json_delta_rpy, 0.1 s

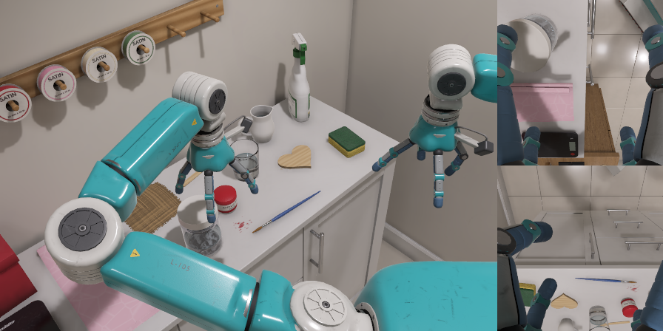R 414 53 267, 0 0 -100, 0 100 0, 120, tips 0 -40 122, 93 0 111, 0 93 111, -43 0 123. L 373 451 261, 0 0 -100, 0 -100 0, 126, tips 0 73 123, 73 0 123, 0 -73 123, -73 0 123. Camera -257 293 895, 73 11 -67, 7 -99 -8

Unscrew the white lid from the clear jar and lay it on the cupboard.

{"right": {"position": {"x": -0.5, "y": 6.1, "z": -6.2}, "rotation": {"roll": 1.1, "pitch": -0.2, "yaw": -1.0}}, "left": {"position": {"x": 2.3, "y": 2.4, "z": -2.3}, "rotation": {"roll": 0.0, "pitch": 0.1, "yaw": -2.0}, "thumb": {"thumb_x": 0.0, "thumb_y": -5.0, "thumb_z": 0.0}, "index": {"index_x": -5.0, "index_y": 0.0, "index_z": 0.0}, "middle": {"middle_x": 0.0, "middle_y": 5.0, "middle_z": 0.0}, "ring": {"ring_x": 5.0, "ring_y": 0.0, "ring_z": 0.0}}}
